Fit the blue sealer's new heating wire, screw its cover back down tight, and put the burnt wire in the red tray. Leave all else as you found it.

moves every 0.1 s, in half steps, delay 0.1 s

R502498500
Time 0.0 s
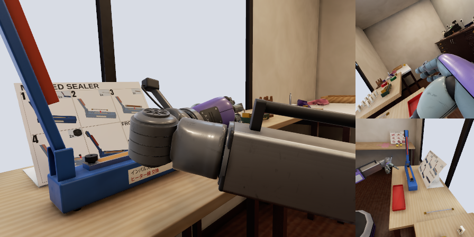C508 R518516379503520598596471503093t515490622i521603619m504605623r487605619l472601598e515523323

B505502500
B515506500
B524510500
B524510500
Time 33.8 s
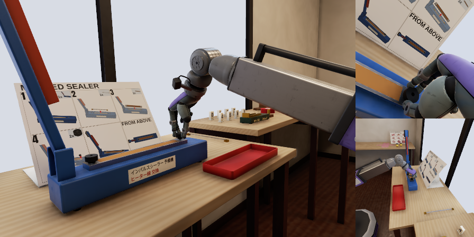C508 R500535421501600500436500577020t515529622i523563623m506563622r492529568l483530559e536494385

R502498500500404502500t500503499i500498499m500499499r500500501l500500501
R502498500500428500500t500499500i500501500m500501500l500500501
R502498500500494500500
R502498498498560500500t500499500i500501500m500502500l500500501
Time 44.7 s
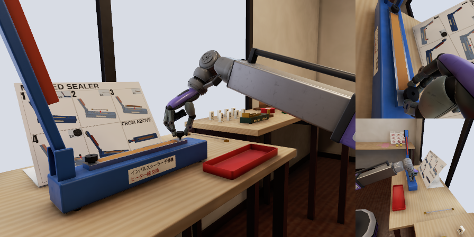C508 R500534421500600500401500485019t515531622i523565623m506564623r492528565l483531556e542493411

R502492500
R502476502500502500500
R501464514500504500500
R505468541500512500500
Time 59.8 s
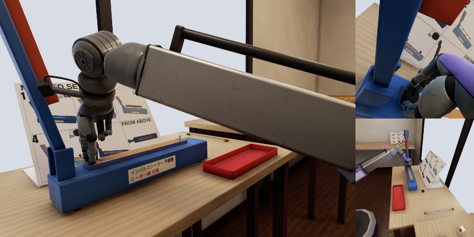C508 R451536372501600500442500582021t516528622i524564623m506564623r491531578l482532569e492494344

R502496500500386502500t500517494i499489497m500493497r500499497
R502496500498386502500t500506498i499496499m500498499r499500500l500500501
R502496500498394502500t500499500i500501500m500501500r500501502
R502496500498466502500r500501502
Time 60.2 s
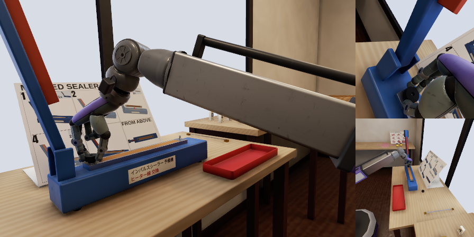C508 R451536372501600501401501514020t515529622i524564623m506564622r492530574l483531565e500494361

R502498500500552502500t500499500i500501500m500501500l500501502
R502498498500600500500t500499500i500501500m500501500
R502498498500614500500
R502496500500616500500m499501500
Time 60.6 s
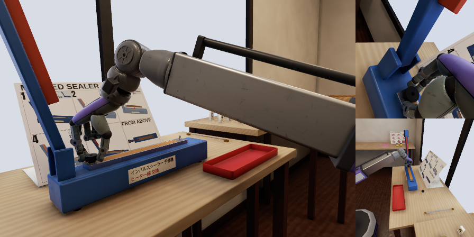C508 R451536372500600500404500529024t515527622i524566623m506566623r492531577l483532567e500494358

R502496500502616500500t499502500i500499500m500501500r500500501l500501503
R500496500502614498500t499505500
R500498500502606498500t500506499i499496500m500498500
R500498500502532498500t501513496i499493498m500494498r500499496l500499498
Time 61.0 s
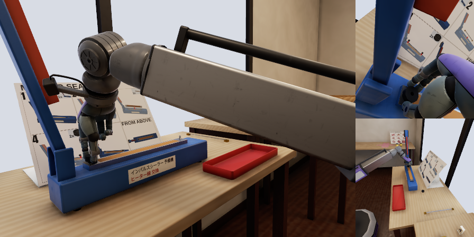C508 R451536372500600499456501590025t515527622i524566623m506567623r492531578l482532569e489494342

R502498500502448500500t503519493i498489498m500490497l501499496
R504498501500398500500t503518493i499491497m500492497
R502496500500386500500t502519493i499491497r500499496l502500496
R502496500500386500500t501519493i499489497m499492497r500499496l501500496
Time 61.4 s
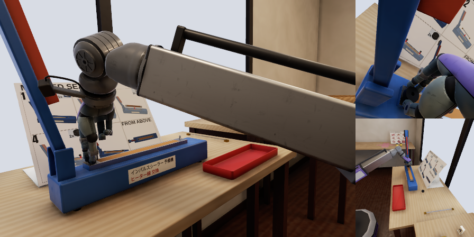C508 R451536372500600500442500582020t516530622i524565623m506565622r492530575l483531566e492494344

R502496500500386502500t501515495i499492498m500494498l501500497
R502496500498386502500t500506498i499497499m500498499r500500501l500500501
R502496502498394502500t500499500i499501500m501500500l499500502
R500496500498466502500m500501500
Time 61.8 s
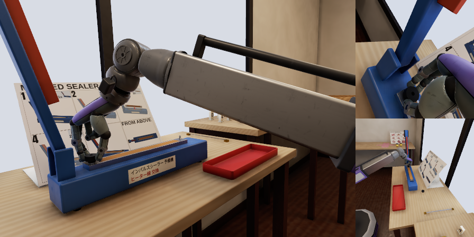C508 R451536372501600501401501515020t515530621i524565623m506565622r492530572l483531563e500494361

R502496500498550502500t500499500i500501500r500501501l500500502
R502498498500600500500i500501500m500502500
R502498500500612500500m500501500
R500498500502614500500m501500500
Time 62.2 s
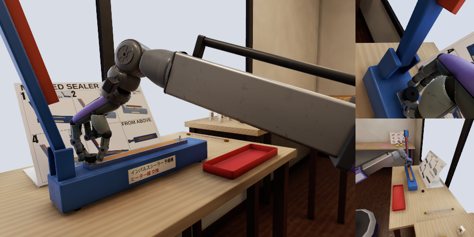C508 R451536372500600500404501529024t515528622i524567623m506566622r492530574l483531565e500494358

R500496500502614500500t500501500m500500501r499501503l499501505
R500496500502608500500i500496500m500496500
R500496500502600498500t500500501m500496500
R500498498502564498500t500501500i500497500m500499500l500501502
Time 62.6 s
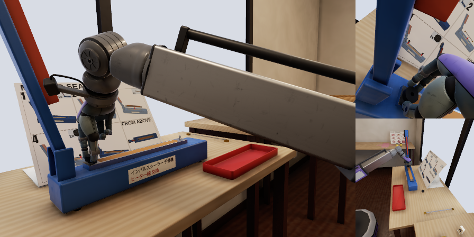C508 R451536372499600499455500589025t515527622i524567623m506566623r491531577l482532569e490494343

Rt502509498m500498499r500499499l501500500
R502498500500506498500t502518494i499496498m499494497r501499496l501500497
Rt502519493i499494498m499491496l502499496
Rt501514495i499496498m500493497r500499496
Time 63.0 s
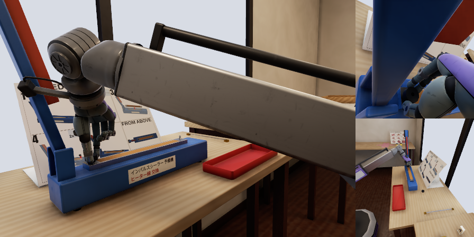C508 R451536372500600500482500598021t515529622i524564623m506565623r491531578l482532569e483494339

R504496501500496500500t502516494i499494499m500492497r500499496l502500496
R504496501500464500500t502515495i499495499m500493497r500499496l501499496
R502496500498428500500t501513496i499496500m499493498r500499496
R502496502498402502500t501514496i499495499r500499496l500499496
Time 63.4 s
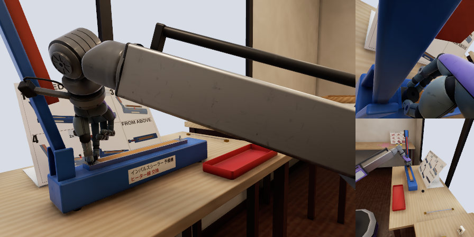C508 R450536372501600500473500596020t515529621i524564622m506564622r492530573l484531564e485494340

R502498502500390502500t500516494i499494498m500492497r500499496
R504498501500384502500t500519493i499493498m500492497r500499496l501500497
R502498500500386502500t500516494i499494498m500493497l500500499
R502496502498386502500t500506499i500497500m500497499r500501500
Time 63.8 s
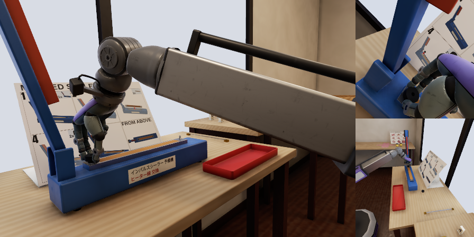C508 R451536372501600500414501552020t516530621i523564622m506564622r492529569l483530559e498494352

R502496502498394502500t500499500i500500501m499500500r500501502l500500502
R502496502498466502500t500499500m500501500
R502498500500552502500t499499500i500501500
R502498498500602500500t499499500m500502500
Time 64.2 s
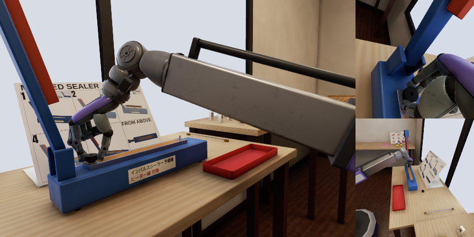C508 R450536373500600500400500495023t517527622i524565623m505564622r492530570l483530560e499494367

R502498498500612500500t499500500i500500499m500501500
R502498500502614500500i499500499
R502498498502614500500t499502500i500497500r499502508l499502510
R500496498502616500500t500501500i500498500m501499500
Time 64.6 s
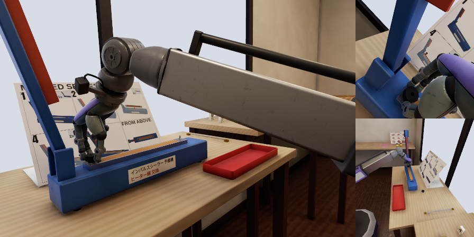C508 R451536373500600499423501564025t516526622i524566623m506566622r492530570l483530561e497494350

R500496500502606500500t500509498i500497500m501497500r499501505l499502508
R502498500502534498500t501516495i499493498m500494498r500499496l500501499
R502498498502448498500t503522492i498490497m499491496r500499496l502499496
R504498501500400498500r501499496
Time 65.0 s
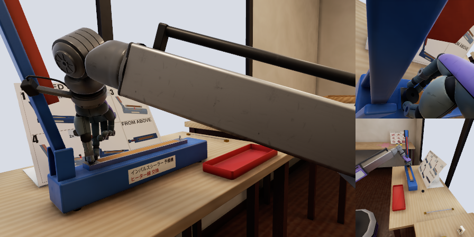C508 R450536372500600500474500596021t514528622i524564623m506564622r491531577l482532569e485494340

R502498500500386500500t502521493i499489497m500492497r500499496l502500496
R502496500500384502500i499488497r500499496l501500496
R502496500498384502500t500516495i499490498m500494498l501500497
R502496500498384502500t501506498i499496499m500497499r500500501l500499501
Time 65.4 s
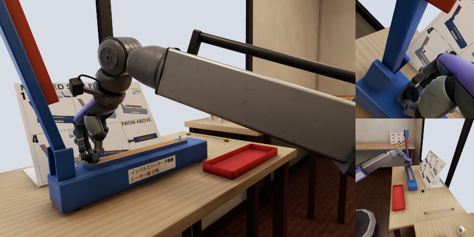C508 R451536372501600500415500553019t515530622i524565623m506563622r492530572l484531563e498494352

R502496500500394502500t501499500i499500500m499500500r500501503l500500502
R502498500500466502500i499501500
R502498500498550502500t500499500m500501500l500500502
R502498498498600500500i500501500
